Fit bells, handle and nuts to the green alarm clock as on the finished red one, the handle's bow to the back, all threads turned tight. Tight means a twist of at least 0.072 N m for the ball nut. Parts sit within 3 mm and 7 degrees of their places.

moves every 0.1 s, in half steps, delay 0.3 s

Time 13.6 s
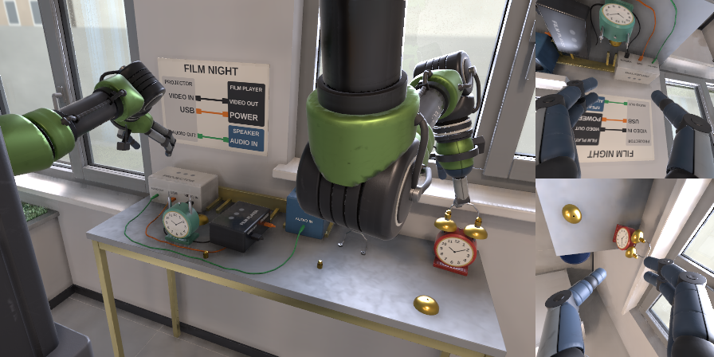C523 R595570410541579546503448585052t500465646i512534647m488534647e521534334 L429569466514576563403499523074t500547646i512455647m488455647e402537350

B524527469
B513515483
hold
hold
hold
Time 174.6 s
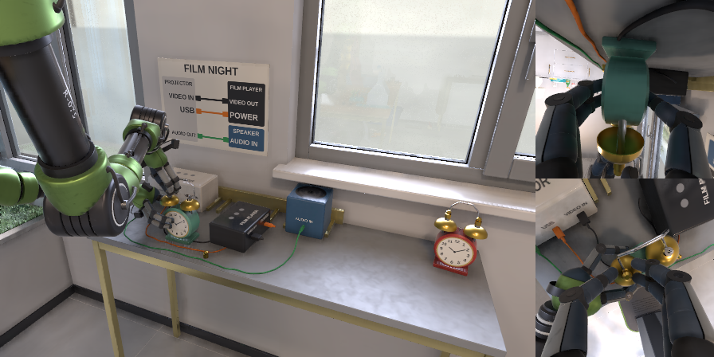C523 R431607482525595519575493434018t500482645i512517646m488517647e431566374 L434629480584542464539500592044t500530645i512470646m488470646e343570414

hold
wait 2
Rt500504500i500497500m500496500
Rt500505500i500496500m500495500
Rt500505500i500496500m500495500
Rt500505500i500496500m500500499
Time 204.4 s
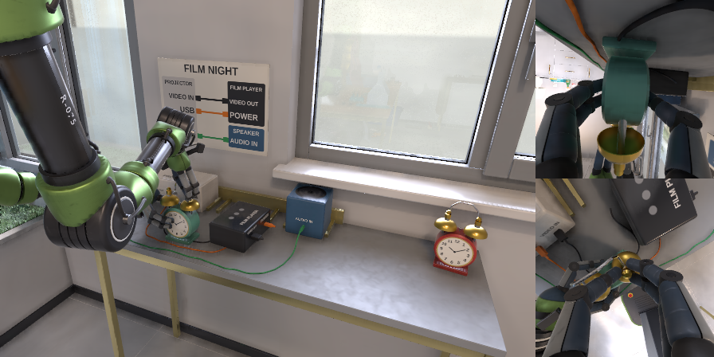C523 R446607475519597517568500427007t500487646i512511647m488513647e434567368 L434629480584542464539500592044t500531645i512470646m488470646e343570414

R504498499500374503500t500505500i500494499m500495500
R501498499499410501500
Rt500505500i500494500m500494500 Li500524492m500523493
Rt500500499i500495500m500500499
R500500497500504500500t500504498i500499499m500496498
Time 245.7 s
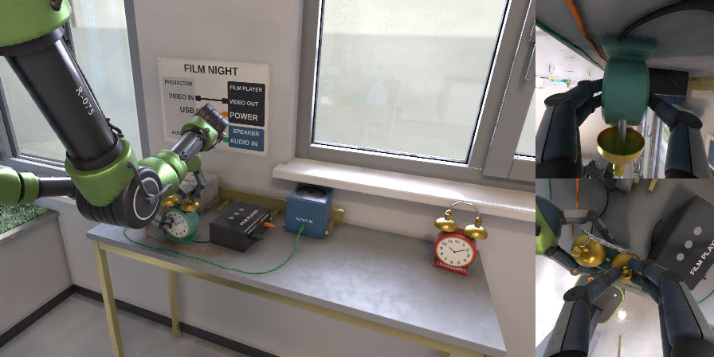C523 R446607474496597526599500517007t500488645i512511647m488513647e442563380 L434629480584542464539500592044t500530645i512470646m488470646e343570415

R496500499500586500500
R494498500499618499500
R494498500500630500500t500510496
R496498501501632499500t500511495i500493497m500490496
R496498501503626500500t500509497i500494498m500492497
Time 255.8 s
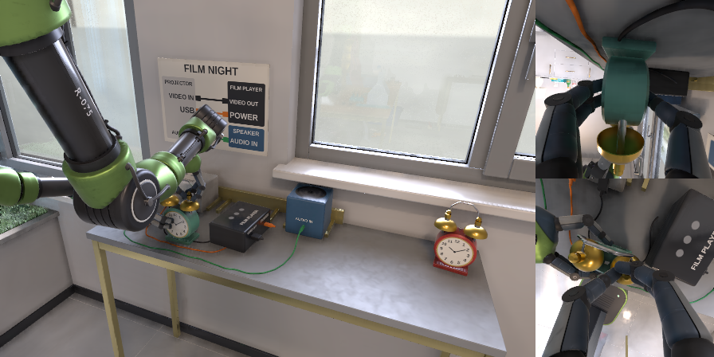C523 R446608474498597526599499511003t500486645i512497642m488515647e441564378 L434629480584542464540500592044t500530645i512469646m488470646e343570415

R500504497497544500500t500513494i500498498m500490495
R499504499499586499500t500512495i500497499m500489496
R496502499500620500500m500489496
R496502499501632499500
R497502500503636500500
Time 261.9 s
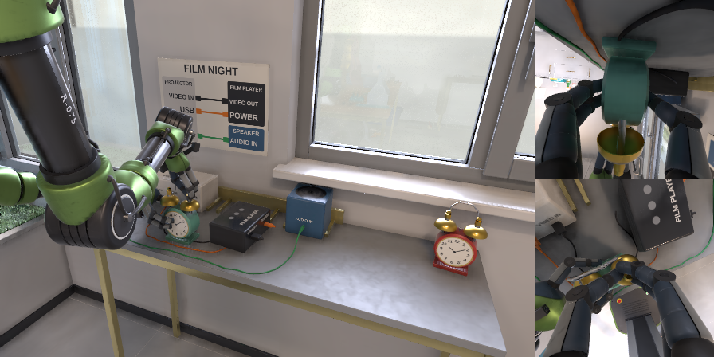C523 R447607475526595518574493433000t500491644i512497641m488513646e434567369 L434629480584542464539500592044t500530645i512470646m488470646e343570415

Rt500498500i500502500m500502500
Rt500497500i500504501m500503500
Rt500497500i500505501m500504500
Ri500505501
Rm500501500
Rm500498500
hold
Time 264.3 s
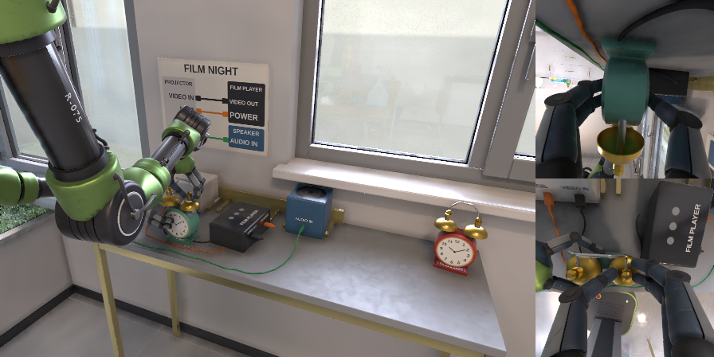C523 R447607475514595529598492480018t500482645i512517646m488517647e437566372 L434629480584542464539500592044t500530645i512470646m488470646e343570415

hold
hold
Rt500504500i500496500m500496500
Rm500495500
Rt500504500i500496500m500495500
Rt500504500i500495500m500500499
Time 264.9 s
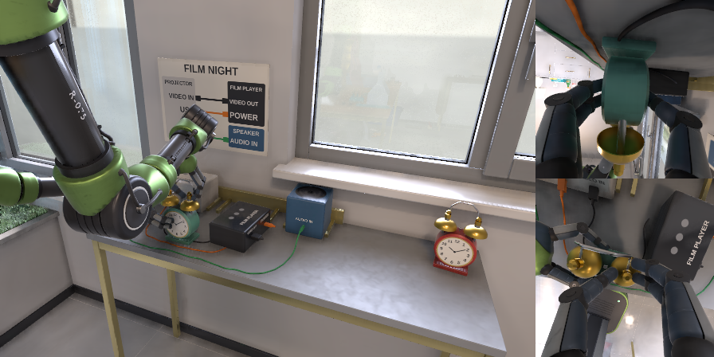C523 R446607475509595529599493493017t500482645i512517646m488517647e438565374 L434629480584542464539500592044t500530645i512470646m488470646e343570415

Rt500504500m500500499
Rt500499500i500495500
Rt500504499i500497499m500495499
Rt500514493i500489495m500487495
Rt500519490i500487493m500484493
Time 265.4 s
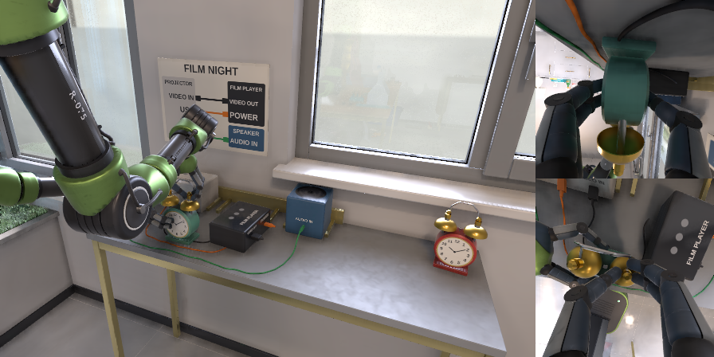C523 R447607475509595529599493493009t500488646i512511647m488515647e438565374 L434629480584542464539500592044t500530645i512470646m488470646e343570415

Rt500512494i500494497m500489496
R500498500500502500500t500511495i500498499m500488495
R501498501500514500500t500514493i500498499m500485494
R501498501501528499500t500516492i500495498m500483493
R500498500503540500500t500519490i500494497m500481492
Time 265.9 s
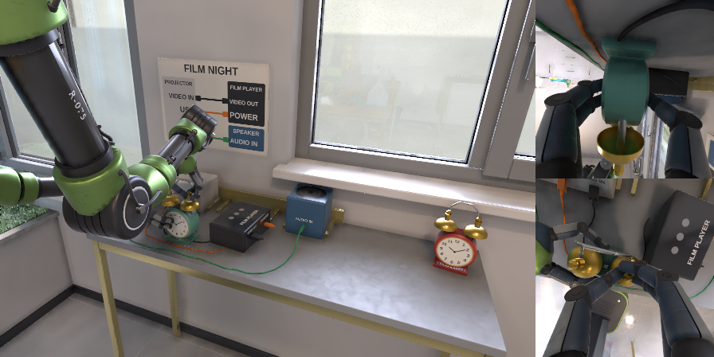C523 R446608475509595529599493493000t500490644i512501642m488514646e438565374 L434629480584542464539500592044t500530645i512470646m488470646e343570415

R500498500503544500500t500521489i500493496m500479491
R501498499501546501500t500521488i500493496m500478490
R501498499500544500500t500521488i500492496m500477490
R501498499500544500500m500477489
R501498499500544500500
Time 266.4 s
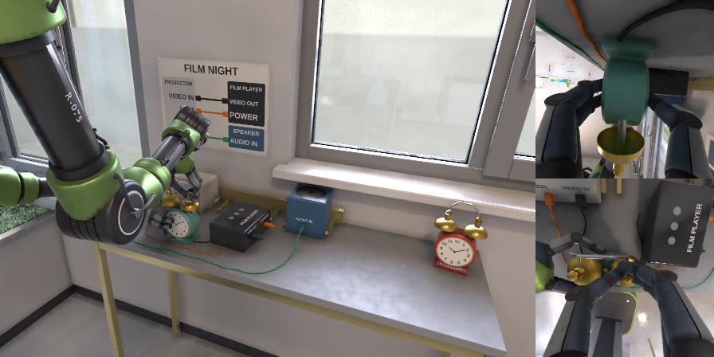C523 R446607475516595527595493470000t500492644i512499641m488514646e437566372 L434629480584542464539500592044t500530645i512470646m488470646e343570414

R501498499500546500500m500476489
R500498497500544500500
R500498497501530499500
hold
hold
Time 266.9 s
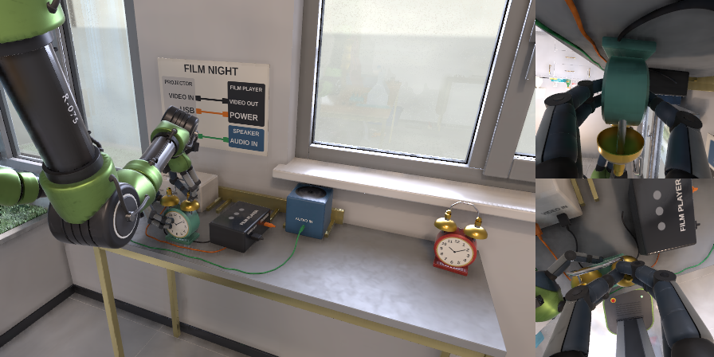C523 R447607475524595520580492441000t500492643i512497641m488515647e435567370 L434629480584541464539500592044t500530645i512470646m488470646e343570414

R501500499500502500500
hold
hold
Rt500515493i500495498m500481492
Rt500505498i500498499m500493498
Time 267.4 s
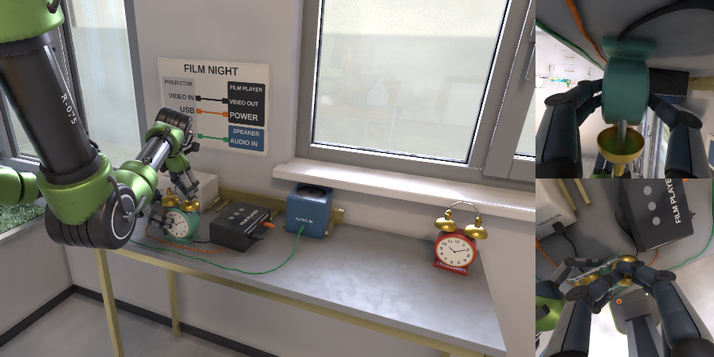C523 R447607475526595518574492433000t500492643i512497641m488514647e434567369 L434629480584541464539500592044t500530645i512470646m488470646e343570415

Rt500499500i500501500m500501500
Rt500498500i500502500m500502500
Rt500498499i500504500m500503499
Rt500497499i500505500m500503499
R500500497t500498500m500503500
Rm500501500
Rm500499500
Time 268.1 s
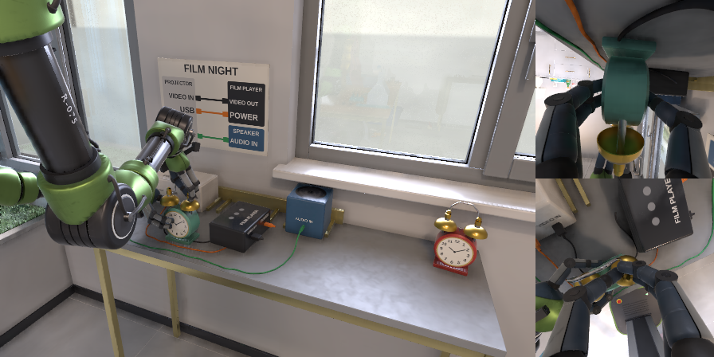C523 R447607475526595518574492433003t500488644i512499641m488518647e434567369 L434629480584542464539500592044t500530645i512470646m488470646e343570415

Ri500501501m500498500
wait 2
R499498499500484500500
R500498497500466500500i500499500
R500498497500442500500
R500500497500426500500i500499499
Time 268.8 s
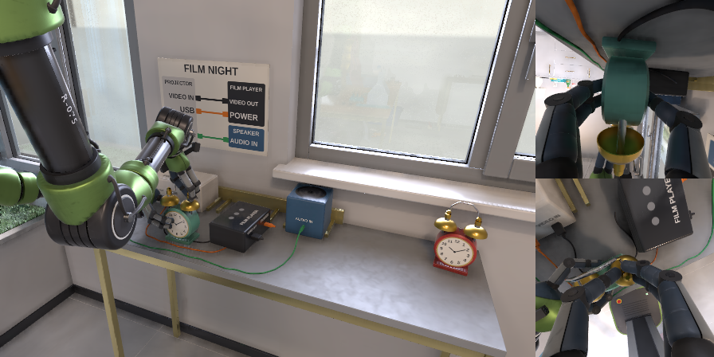C523 R447607475526595518574492433007t500487644i512503642m488518646e434567369 L434629480584542464539500592044t500530645i512470646m488470646e343570415

R500500497499418501500i500501500
R499498499500420503500
R499498499500442503500
R500498500
Rt500499500i500503501
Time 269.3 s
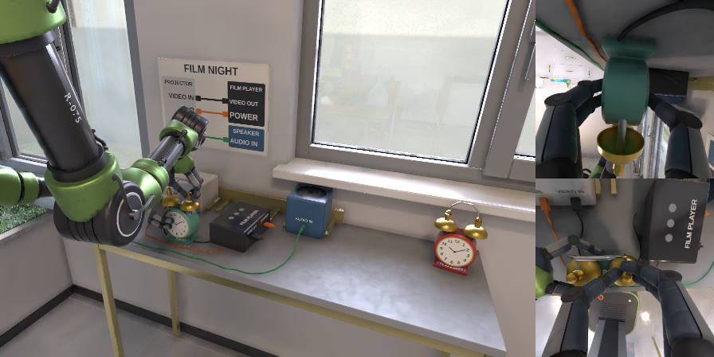C523 R447607475515595527596492474007t500487644i512503642m488517646e437566371 L434629480584542464539500592044t500530645i512470646m488470646e343570415

Rt500498501i500508503
Rt500497501i500510503
Rt500497501i500509503
Rt500497501i500506502
hold
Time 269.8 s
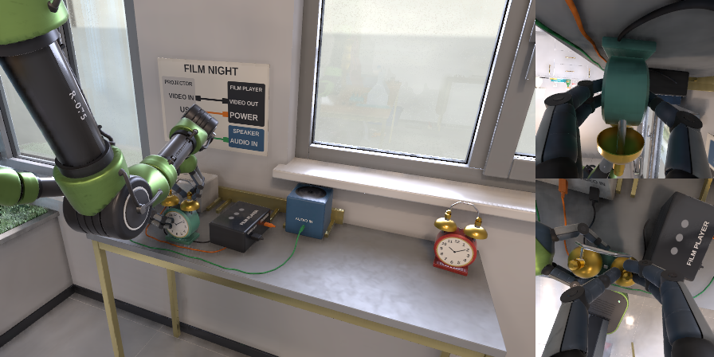C523 R446607475509595530600493493010t500485644i512508644m488517646e438565374 L434629480584542464539500592044t500530645i512470646m488470646e343570414

Ri500502501
Rt500504500i500497501m500496500
Rt500505500m500495500
Rt500505500i500495500m500495500
Rt500505500i500494500m500501500
R499500499t500505500i500494500m500501500
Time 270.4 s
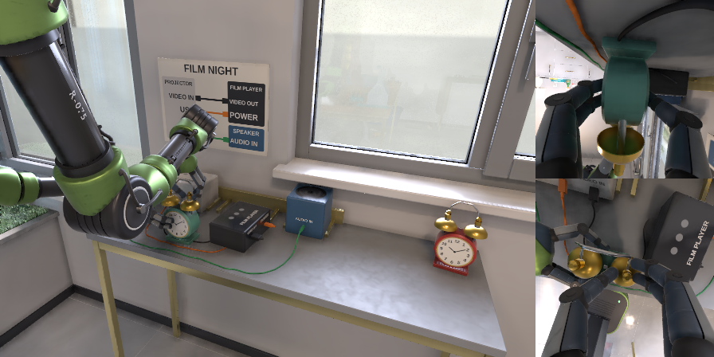C523 R447607475509595530599493492016t500483645i512516647m488517647e438565374 L434629480584542464539500592044t500530645i512470646m488470646e343570414

Rt500501499i500499499m500498499
Rt500510495i500491496m500489497
Rt500520489i500483492m500482493
R500500500500502500500t500526484i500480489m500477489
R500498500500514500500t500522488i500489494m500479491
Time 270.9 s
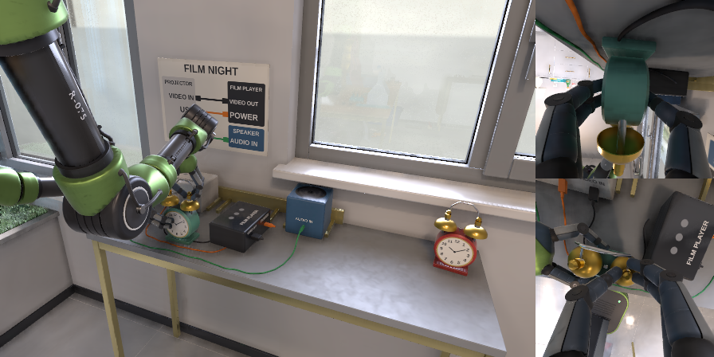C523 R446607475509595530599493492008t500488646i512511647m488515647e438565374 L434629480584542464539500592044t500530645i512470646m488470646e343570415

R503498500500528500500t500523487i500492495m500477489
R503498500501540499500t500522487i500493496
R503498500501544499500
R501498499501546499500i500493496
R501498499500546500500
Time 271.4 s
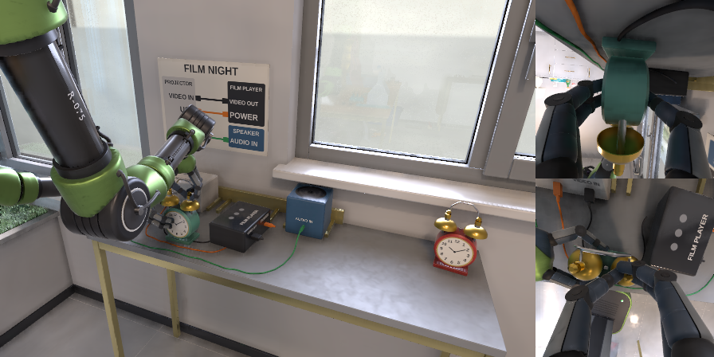C523 R446607475512595528598493483000t500491644i512498641m488514646e438566373 L434629480584541464539500592044t500530645i512470646m488470646e343570414

R501498499500546500500
R501498499501544501500 Lm500524493
R501498499503544500500
R501498499503542500500m500476489
R501498499500532500500
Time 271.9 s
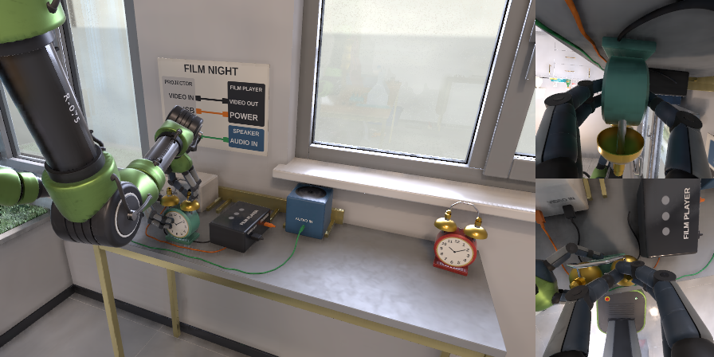C523 R447607475521595523587492452000t500492643i512497640m488514647e436567370 L434629480584541464539500592044t500530645i512470646m488470646e343570414

hold
Rt500521489m500475488
hold
hold
R501500499500500500500
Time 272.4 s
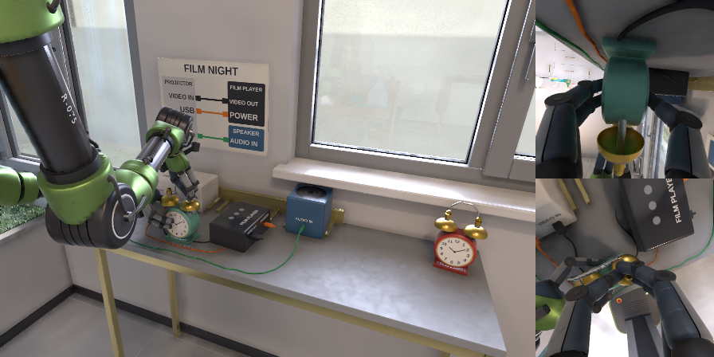C523 R446607475526595517574492433000t500492643i512497640m488514646e434567369 L434629480584541464539500592044t500530645i512470646m488470646e343570415

hold
hold
Ri500493496
R500500500
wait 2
Rt500520489
R501500499t500513493i500495497m500482492
Rt500503498i500499499m500495498
Rt500498500i500502500m500501500
Rt500497500i500504500m500502500
Rt500496500i500506501m500503500
Rt500496500i500507501m500503500
hold
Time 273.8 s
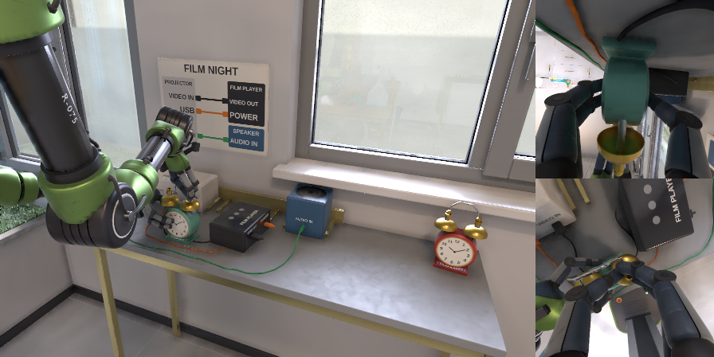C523 R446607475526595517574492433000t500491643i512497640m488515647e434567370 L434629480584542464539500592044t500530645i512470646m488470646e343570415

Ri500504501
Ri500502501m500499500
Rm500498500
R499498499t500501500i500500501
Ri500499500
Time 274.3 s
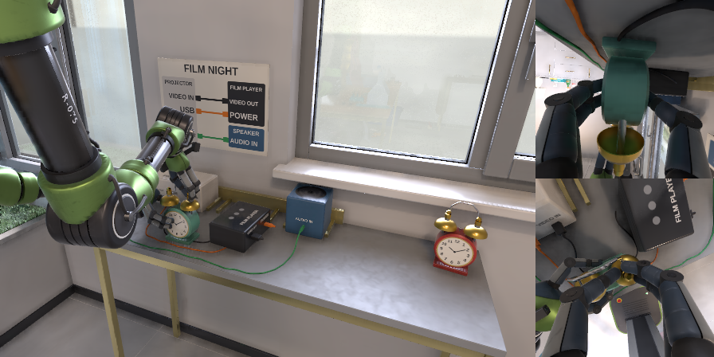C523 R447607475526595517574492433008t500486644i512504641m488518647e434567370 L434629480584542464539500592044t500530645i512470646m488470646e343570415

Ri500498500
hold
R499500499500496500500i500498500
R500500497501482499500i500498499
R503500497501464499500i500497499
R501500496500442500500
R501500496500426500500i500498499
R500500497501418501500
R499498499501422501500i500499499
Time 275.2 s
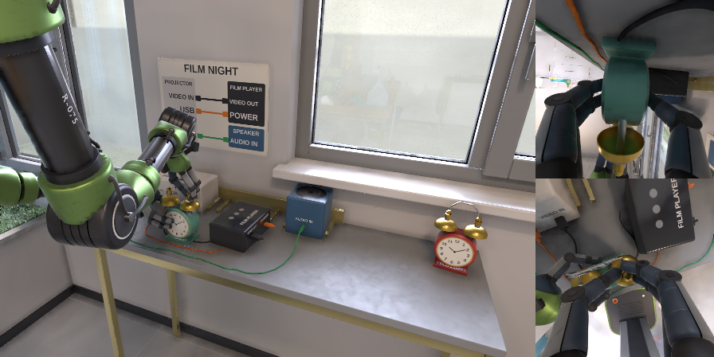C523 R447607475524595521582492443006t500487643i512502642m488517647e435567369 L434629480584542464539500592044t500530645i512470646m488470646e343570414

R499498499500446503500
R500498500499472501500
Ri500501500
hold
hold
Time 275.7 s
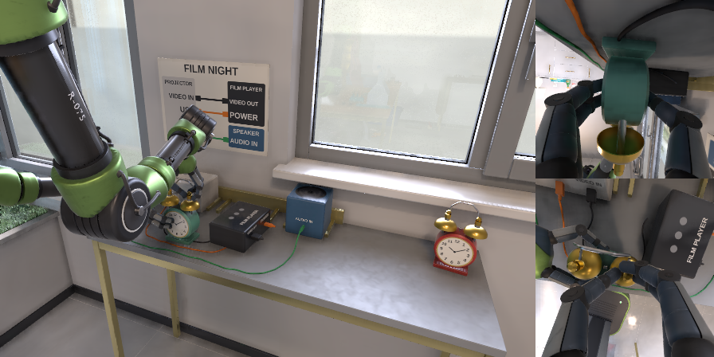C523 R446607475509595530599493491005t500487644i512501641m488517647e438566373 L434629480584542464539500592044t500530645i512470646m488470646e343570414

hold
Rt500500502i500507506m500495500
Rt500501502i500506506m500494500
Ri500503504
Rt500504500i500498501m500500499
Rt500501500i500501500m500497499
Rt500510496i500493497m500489496
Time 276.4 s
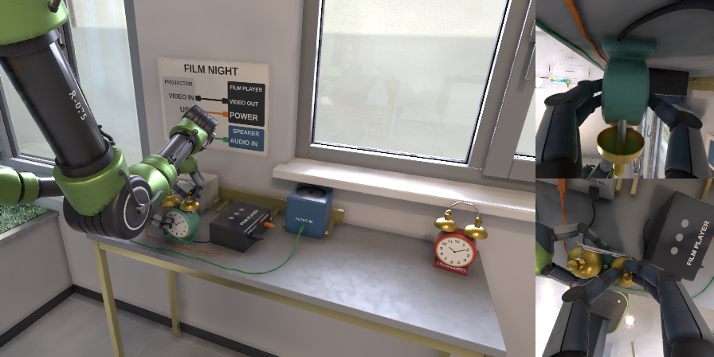C523 R447607475509595530599493493007t500487645i512507645m488515647e438565374 L434629480584542464539500592044t500530645i512470646m488470646e343570414

Rt500517491i500488494m500482493
Rt500512494i500492496m500487495
R500498500500502500500m500486495
R500498500500514500500t500510496i500499500
R500498500500528500500
R500498500500540500500
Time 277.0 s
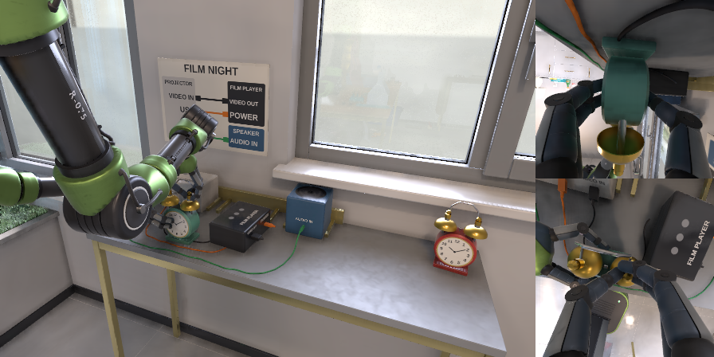C523 R446607475509595530599493493000t500490644i512499643m488514647e438565374 L434629480584542464539500592044t500530645i512470646m488470646e343570414

R500498500501544499500
R500498500501544499500
R500500500501544499500
R499500499500544500500
R500500500501544501500
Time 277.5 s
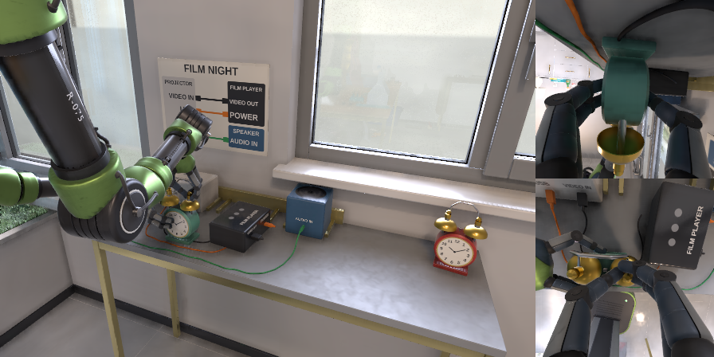C523 R447607475515595527596493473000t500490645i512500643m488514647e437566372 L434629480584542464539500592044t500530645i512470646m488470646e343570414

R500498500501544501500
R500500500501542499500t500513494i500496498m500484494
R499500499501530499500t500515492i500494497m500481492
Rt500518491i500492496m500479491
Rt500520489i500491495m500476489
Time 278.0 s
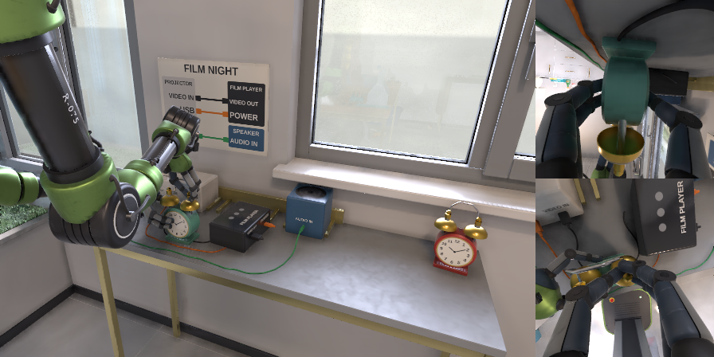C523 R447607475523595521582493443000t500490644i512500643m488514647e435567370 L434629480584542464539500592044t500530645i512470646m488470646e343570415

Rt500522488i500489494m500474488
Rt500523487m500473487
Rt500518491i500492496m500479491
Rt500506498i500498499m500493498
Rt500499500i500501500m500501500
Rt500498500i500503500m500502500
Rt500497499i500504500m500503499
Rt500496499i500505500m500504499
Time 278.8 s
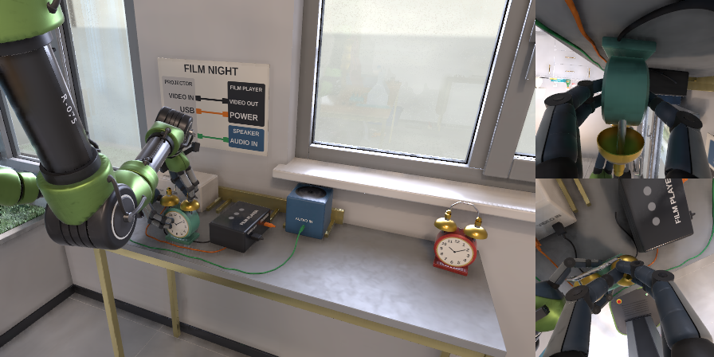C523 R447607475526595518574492433000t500490645i512497643m488515648e434567369 L434629480584542464539500592044t500530645i512470646m488470646e343570415

Rt500496501i500516503
Rt500496502i500519504m500500499
Rt500497501i500515503m500498500
Ri500506502
Rt500499500i500500501
